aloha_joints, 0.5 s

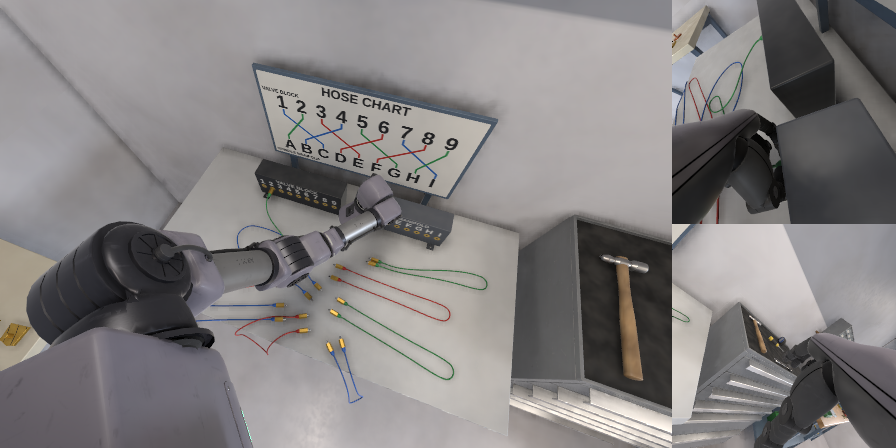R joints -25 15 140 0 -50 0, 406 -311 295, 48 -16 -86, 87 20 44, 96, tips 15 -12 123, 26 105 124, 5 106 125, -16 106 122, -40 102 103. L joints 23 12 58 -1 -95 145, 471 427 41, 30 -14 -94, 82 -47 33, 0, tips 10 -36 107, 22 -57 110, 5 -45 62, -12 -43 56, -28 -41 51. Torso joints 601. Base. Head 62 62. Camera 190 57 896, 22 41 -88, 88 -47 0
[0.397, 0.203, 1.007, -0.011, -1.654, 2.529, 0.00, 0.010, -0.036, 0.107, 0.022, -0.057, 0.110, 0.005, -0.045, 0.062, -0.012, -0.043, 0.056, -0.028, -0.041, 0.051, -0.434, 0.259, 2.442, -0.004, -0.874, -0.001, 1.00, 0.015, -0.012, 0.123, 0.026, 0.105, 0.124, 0.005, 0.106, 0.125, -0.016, 0.106, 0.122, -0.040, 0.102, 0.103, 0.601, 0.000, 0.000, 0.000, 1.078, 1.083]

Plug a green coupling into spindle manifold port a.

[0.396, 0.202, 1.008, -0.012, -1.654, 2.529, 0.08, 0.015, -0.031, 0.108, 0.023, -0.063, 0.109, 0.005, -0.044, 0.070, -0.012, -0.041, 0.063, -0.028, -0.039, 0.056, -0.434, 0.259, 2.442, -0.004, -0.875, -0.001, 1.00, 0.015, -0.012, 0.123, 0.026, 0.105, 0.124, 0.005, 0.106, 0.125, -0.016, 0.106, 0.122, -0.040, 0.102, 0.103, 0.601, 0.000, 0.000, 0.000, 1.078, 1.083]
